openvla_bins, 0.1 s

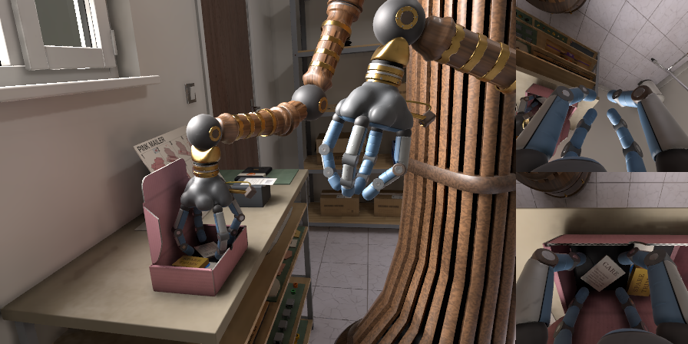R -120 179 988, 2 96 27, -87 15 -47, 87, tips 0 -53 179, 53 0 179, 0 53 179, -52 0 179. L 170 24 700, -22 96 16, 84 27 -46, 36, tips 0 28 179, 28 0 179, 0 -28 178, -28 0 179. Base. Camera 454, -8 -96 -25

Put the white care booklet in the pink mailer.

128 122 127 128 128 130 113 128 128 128 127 128 128 128 128 128 128 128 128 128 128 128 128 128 128 47 128 128 128 128 128 128 128 128 128 128 128 128 128 128 128
